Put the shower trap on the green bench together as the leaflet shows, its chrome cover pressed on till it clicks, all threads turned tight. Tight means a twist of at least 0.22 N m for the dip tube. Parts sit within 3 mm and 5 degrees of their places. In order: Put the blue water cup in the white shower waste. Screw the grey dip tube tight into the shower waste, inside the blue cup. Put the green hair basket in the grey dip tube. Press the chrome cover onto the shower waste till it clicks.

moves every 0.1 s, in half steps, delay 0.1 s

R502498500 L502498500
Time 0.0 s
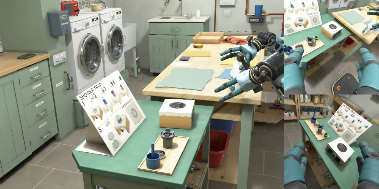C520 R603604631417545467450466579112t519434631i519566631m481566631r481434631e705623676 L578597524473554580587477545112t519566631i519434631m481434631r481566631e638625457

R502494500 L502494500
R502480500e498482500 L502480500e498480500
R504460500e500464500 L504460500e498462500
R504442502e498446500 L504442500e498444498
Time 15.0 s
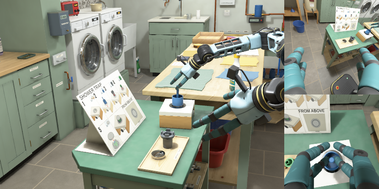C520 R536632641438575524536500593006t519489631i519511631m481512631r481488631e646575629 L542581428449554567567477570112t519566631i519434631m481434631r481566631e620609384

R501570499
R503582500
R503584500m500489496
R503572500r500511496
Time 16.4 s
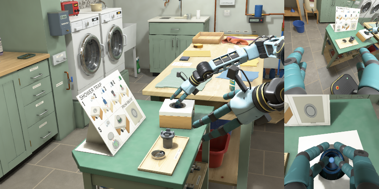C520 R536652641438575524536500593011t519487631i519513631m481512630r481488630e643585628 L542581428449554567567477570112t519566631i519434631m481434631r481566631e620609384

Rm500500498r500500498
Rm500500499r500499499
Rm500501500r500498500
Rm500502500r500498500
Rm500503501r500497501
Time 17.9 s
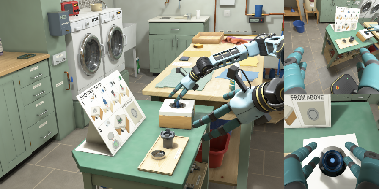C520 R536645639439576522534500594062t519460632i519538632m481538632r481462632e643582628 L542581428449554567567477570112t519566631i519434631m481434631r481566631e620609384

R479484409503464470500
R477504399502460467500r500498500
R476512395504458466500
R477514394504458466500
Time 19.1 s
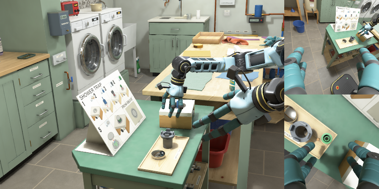C520 R525648592480598500468493595069t519457631i519543631m481543631r481457631e612601616 L542581428449555567567477570112t519566631i519434631m481434631r481566631e620609384

R475522384504464471500
R479520395504468474500
R481516413503474479500
R490510442502482486500
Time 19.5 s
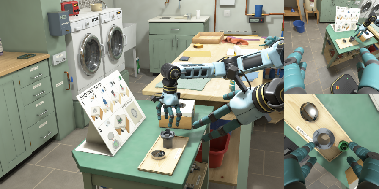C520 R522652575496600500450498587069t519457631i519543631m481543631r481457631e597602604 L542582428449555567567477570112t519566631i519434631m481434631r481566631e620609384

hold
hold
hold
hold
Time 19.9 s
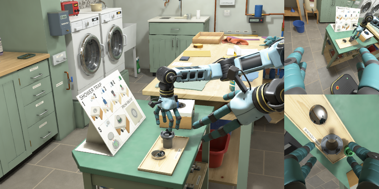C520 R521653569501600500445500584069t519457631i519543631m481543631r481457631e592602598 L542582428449554567567477570112t519566631i519434631m481434631r481566631e620609384

hold
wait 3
R502500504
hold
hold
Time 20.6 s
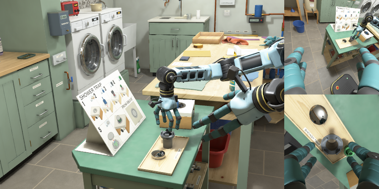C520 R521653569500600500445500584069t519457631i519543631m481543631r481457631e592602598 L542581428449554567567477570112t519566631i519434631m481434631r481566631e620609384

hold
R501516501t500504500i500496500m500496500r500505500
R504532501
R504544501500498500500t500504500i500496500m500496500
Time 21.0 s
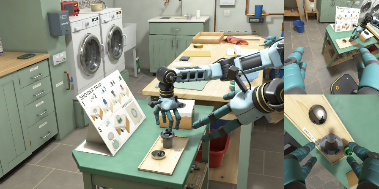C520 R520654570500600500445500584066t519459631i519541631m481542631r481459631e592602598 L542581428449554567567477570112t519566631i519434631m481434631r481566631e620609384

R504544501
R503532503t500506499i500490499m500491499r500509499
R503518503t500502500i500496500m500496500r500504500
Rt500499500i500501500m500499500r500499500
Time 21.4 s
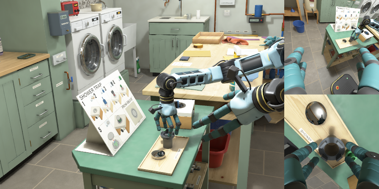C520 R521660570501600500444500583055t519464631i519535631m481536631r481465631e592604597 L542581428449554567567477570112t519566631i519434631m481434631r481566631e620609384

Rt500498500i500504500m500503500
Ri500503500r500497500
hold
Rt500506500i500494500m500494500r500506500
R503500500t500512500i500488500m500488500r500512500
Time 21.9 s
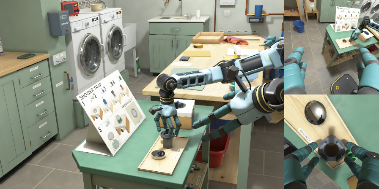C520 R521661570500600500444500583058t519463631i519537631m481537631r481463631e592604597 L542581428449554567567477570112t519566631i519434631m481434631r481566631e620609384

R503502500t500512500i500488500m500488500r500512500
Rt500502500i500496500m500496500r500504500
Rt500510497i500483495m500483495r500516496
Rt500520493i500468488m500468488r500530489
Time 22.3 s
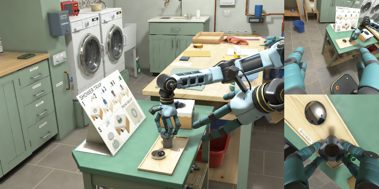C520 R521661570500600500444500583044t519470631i519531632m481531632r481470631e592605597 L542581428449554567567477570112t519566631i519434631m481434631r481566631e620609384

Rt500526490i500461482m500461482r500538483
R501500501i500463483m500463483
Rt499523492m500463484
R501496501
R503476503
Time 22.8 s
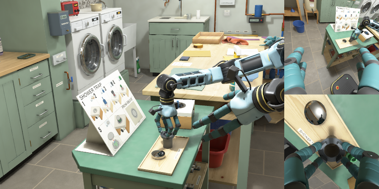C520 R521661570500600500444500583039t519473630i519528630m481528630r481473630e592605597 L542581428449554567567477570112t519566631i519434631m481434631r481566631e620609384

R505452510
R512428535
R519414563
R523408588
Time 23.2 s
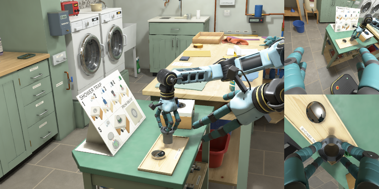C520 R521654572500600500444500583038t520473630i519528630m481527630r481473630e593603598 L542582428449554567567477570112t519566631i519434631m481434631r481566631e620609384

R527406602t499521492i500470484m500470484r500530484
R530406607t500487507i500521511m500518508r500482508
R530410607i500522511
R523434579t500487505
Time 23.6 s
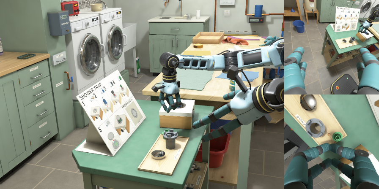C520 R525640587500600500444500583004t518487628i519507625m481509626r481491626e597597607 L542581428449554567567477570112t519566631i519434631m481434631r481566631e620609384

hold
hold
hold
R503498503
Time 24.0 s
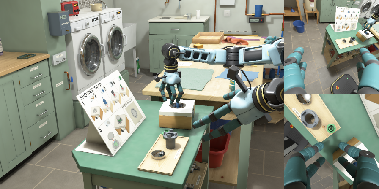C520 R527633595500600500444500583029t518477631i519522631m481523631r481477631e600593611 L542581428449554567567477570112t519566631i519434631m481434631r481566631e620609384

hold
hold
R499510477500502500500t500492500i500509500m500508500r500492500
R496522451500504500500t500480500i500520500m500520500r500480500
R491536414500508500500i500519500
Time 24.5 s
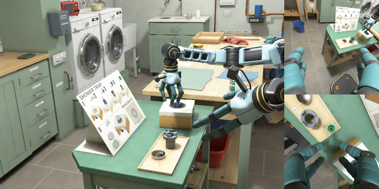C520 R527634594500600500445500583037t518473631i519526631m481526631r481474631e600593611 L542581428449554567567477570112t519566631i519434631m481434631r481566631e620609384

R487548392499510501500
R486562383499512501500
R488574390499510501500
R492578413499508501500
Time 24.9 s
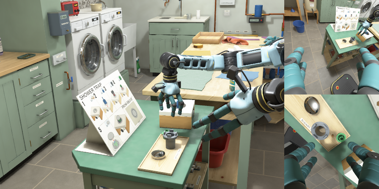C520 R525642578500600500449500586068t518458631i519542631m481542631r481458631e596597606 L542581428449554567567477570112t519566631i519434631m481434631r481566631e620609384

R495570439499506501500
R498548466
R501526484
hold
